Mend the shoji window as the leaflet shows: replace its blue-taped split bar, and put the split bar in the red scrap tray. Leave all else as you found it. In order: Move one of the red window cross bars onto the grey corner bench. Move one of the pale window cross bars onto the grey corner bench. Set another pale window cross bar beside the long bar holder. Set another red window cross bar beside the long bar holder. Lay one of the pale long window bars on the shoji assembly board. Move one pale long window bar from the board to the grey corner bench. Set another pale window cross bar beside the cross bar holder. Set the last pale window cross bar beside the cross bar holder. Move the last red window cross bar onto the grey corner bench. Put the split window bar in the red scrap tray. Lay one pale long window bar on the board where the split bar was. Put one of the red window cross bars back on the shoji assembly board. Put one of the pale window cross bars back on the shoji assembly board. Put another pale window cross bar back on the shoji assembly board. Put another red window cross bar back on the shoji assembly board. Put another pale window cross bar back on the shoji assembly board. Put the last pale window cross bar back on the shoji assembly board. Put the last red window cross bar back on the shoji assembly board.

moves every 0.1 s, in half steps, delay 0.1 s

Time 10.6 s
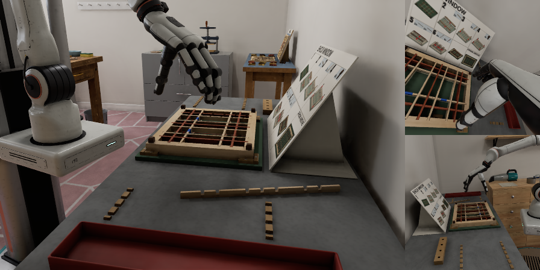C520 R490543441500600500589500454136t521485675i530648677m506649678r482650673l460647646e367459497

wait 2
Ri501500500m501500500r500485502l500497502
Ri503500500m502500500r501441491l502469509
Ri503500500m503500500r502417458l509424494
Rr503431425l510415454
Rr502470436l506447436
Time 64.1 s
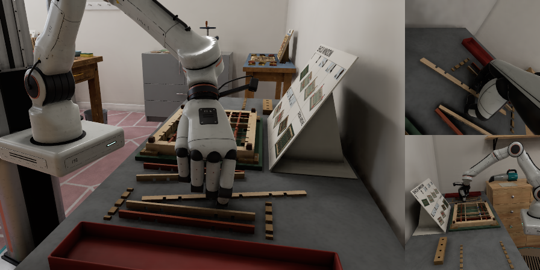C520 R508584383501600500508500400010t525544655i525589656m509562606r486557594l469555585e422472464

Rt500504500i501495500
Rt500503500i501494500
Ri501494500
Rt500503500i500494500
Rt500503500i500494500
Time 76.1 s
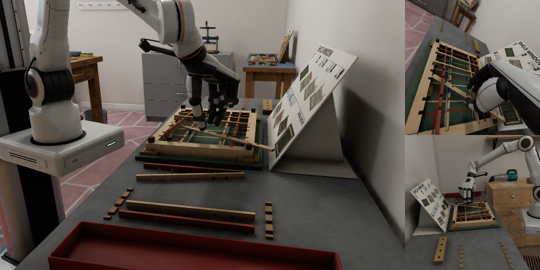C520 R505564448503600504562495578025t521542676i533588678m509588677r486557593l470556584e407464471

Rt500505499i500498500m500499500r500500498l501500498
R497498501t500501500i500499500m500499500r500499500l501500500
Rt500503499i500498499m500498499r500500499
R497498501t500500501i500501500m500501500r500500501l500500501
Rl500500501
R497504501
R497512501
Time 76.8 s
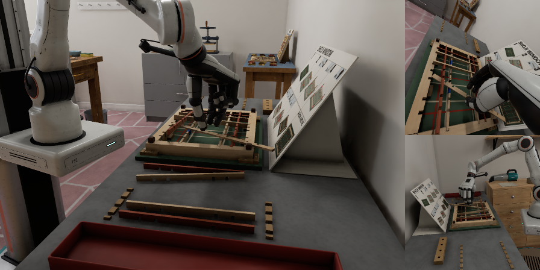C520 R505564448503600504562495578022t521545677i533588678m509588678r486557593l470556584e407464471

R497518501
R497518501
R499516502
R500514500
R498510499
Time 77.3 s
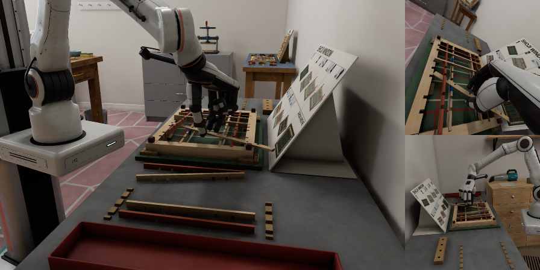C520 R505569448503600504562495578022t521545677i533588678m509588678r486557594l470556585e409465470

R497506501
R497502501
hold
Rt500504499i500498500m500498500
Rt500506499i500496500m500496500
Rt500506500i500496500m500495500
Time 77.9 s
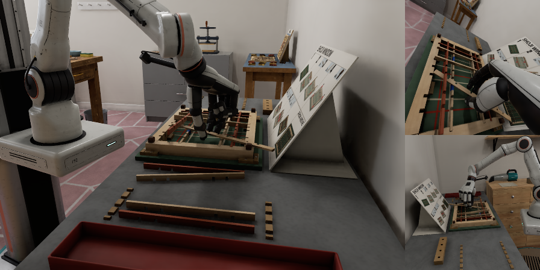C520 R505571448503600504562495578019t522547676i533587678m509587678r486557594l470556585e409465470

Ri500495500m500495500
Rt500503500i500495500m500495500
Rt500499500i500495500m500501500
Rt500504498i500499499m500499499
Rt501510497i499498498m500497498r500501497l500500497
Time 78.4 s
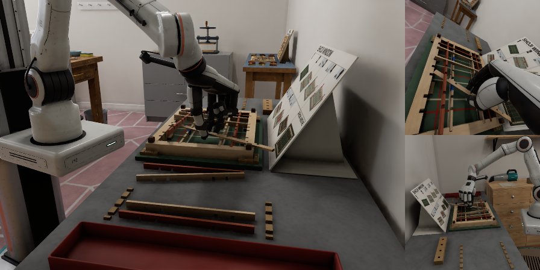C520 R505571448503600504562495578011t522549677i534582679m509582678r486557594l470556585e409465470

Rt501515496i499496498m500494498r500500496l501500496
Rt501513497r500500496
Rt501511497r500500496l501501496
Ri499494498m499494497r500500496
Rr500501496l501501497
